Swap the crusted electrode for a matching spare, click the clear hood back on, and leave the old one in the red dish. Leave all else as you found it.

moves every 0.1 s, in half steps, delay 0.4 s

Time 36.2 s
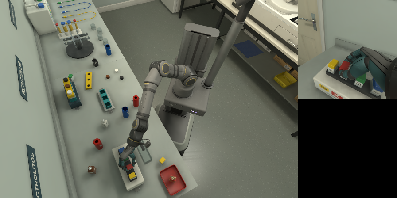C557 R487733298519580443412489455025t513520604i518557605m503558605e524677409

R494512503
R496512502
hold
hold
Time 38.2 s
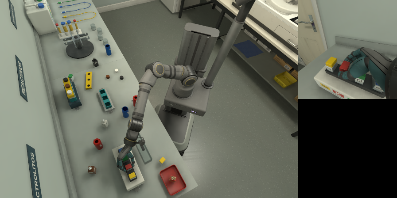C557 R486736299530573438411499455035t513515605i518563606m503563606e519684413

R525454551504500502500t500506500i500494500m500494500
R538468576508500503500t500506500e531436566
R550486600510500503500t500503500i500498500m500499500e546424579
R555504614510500503500t500507499i500495499m500497499e558424580
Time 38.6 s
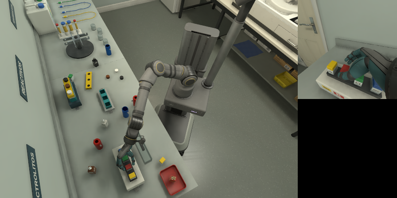C557 R486731299530573438411499455039t513514605i518565606m503565606e519682414

R556520616512500503500t500502499i500497499m500498499e571426572
R553530610512500503500t500507498i500494499m500496499e574436558
R545534589t500498500i500501500m500499500e564450539
R531532566508500501500e550466521
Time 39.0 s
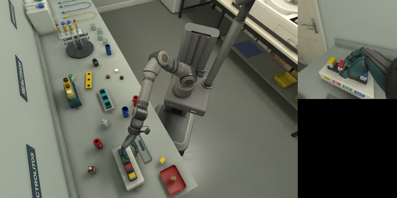C557 R492725311529575440410499455028t513520605i518560606m503560606e523673423

R518522538i500503501e529480509
R508512517e512492503
R504506504e502498502
Re498502502
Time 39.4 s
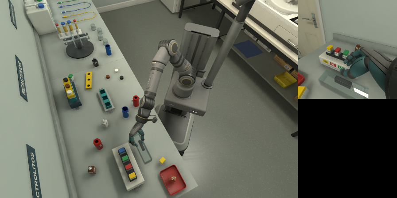C557 R499730328527579444410499456020t513524604i518556605m503557605e535661433

hold
hold
R501510494
R502526484
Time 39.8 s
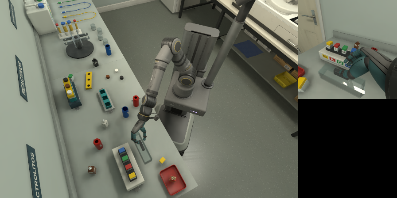C557 R501732332527579446410500456024t513521604i518558606m503558605e539659434

R504544482
R503552486i500498499
R501546494t500504500i500494499m500496500
R498536498i500495500
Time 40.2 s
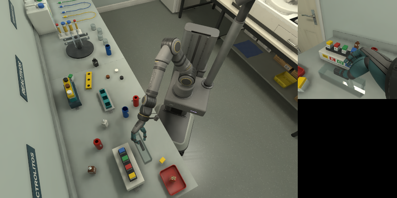C557 R501733331527580446410500456024t513521604i518558606m503558605e539659433

R496526500m500496500
Rt500503500i500497500m500496500
Rt500503500i500495500m500496500
Ri500495500m500495500
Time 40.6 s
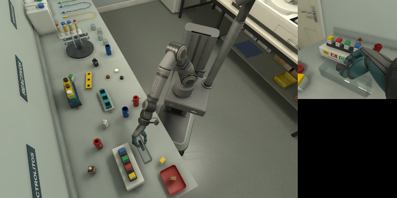C557 R502741329528579446411500455021t513522604i518555605m503556605e544657422

Rt500503500i500495500m500495500
Rt499500500i500499500m501500500
Rt500506498i500496498m500500499
Rt501512496i499493497m500498498
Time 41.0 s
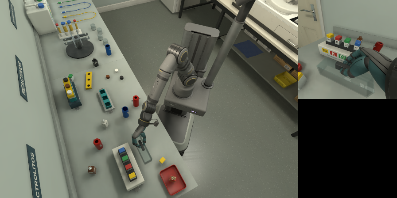C557 R502743329527579446410500455013t513526604i518551605m503551605e545657418

Rt501516495i499491496m500496498
Rt501514496
R500496500
R500478500
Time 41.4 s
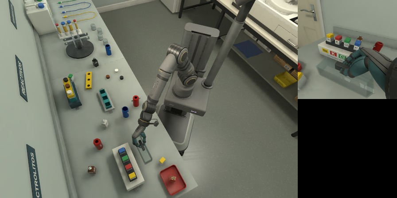C557 R502743329527580446410500456011t513526604i518549605m504550605e545657418

R500462500
R498450498
R494444495e441524584
R491438493e433532588
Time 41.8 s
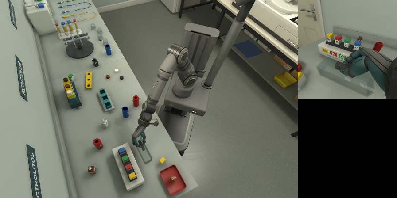C557 R502743329527580446410500456009t513528604i517549605m504550605e545657418

R489434493e442534576
R487424487e456532556
R481410472e456536536
R467398452498500500500e451540509
